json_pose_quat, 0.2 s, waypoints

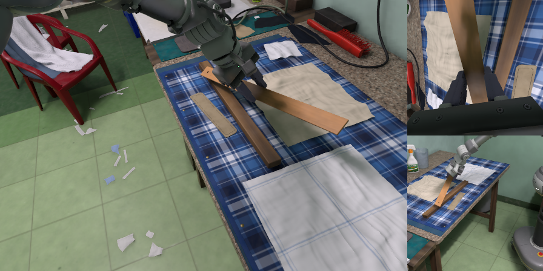R 729 -90 109, 34 -38 -86, -86 26 -45, 35. Camera 217 -297 544, 54 41 -73, 52 -85 -9
{"arm": {"position": [0.729, -0.090, 0.109], "rotation": [0.031, -0.550, 0.793, -0.261], "gripper": 0.035}}

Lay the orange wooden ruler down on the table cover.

{"arm": {"position": [0.713, -0.061, 0.098], "rotation": [0.018, -0.533, 0.820, -0.209], "gripper": 0.000}}
